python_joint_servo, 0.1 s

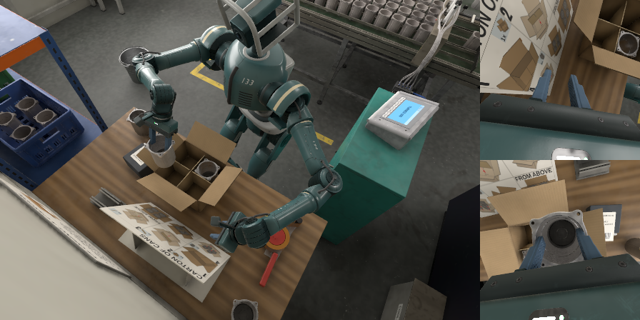R joints 90 14 -70 94 -107 100 57, 492 7 295, 33 10 -94, 32 -95 1, 57. L joints 76 68 -63 77 -68 85 -59, 519 383 253, 22 -53 -82, -93 -37 0, 32. Torso joints 387. Base. Camera 654 594 1099, -37 -37 -85, -76 65 4
right.servo_j([1.568, 0.252, -1.223, 1.645, -1.867, 1.743, 0.988])
right.gripper.move(0.057)
left.servo_j([1.329, 1.186, -1.093, 1.350, -1.191, 1.479, -1.029])
left.gripper.move(0.032)
torso.move(0.387)
base.move(0.000, 0.000, 0.000)

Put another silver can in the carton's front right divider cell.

right.servo_j([1.519, 0.199, -1.270, 1.621, -1.918, 1.690, 1.014])
right.gripper.move(0.067)
left.servo_j([1.328, 1.185, -1.093, 1.349, -1.190, 1.479, -1.032])
torso.move(0.388)
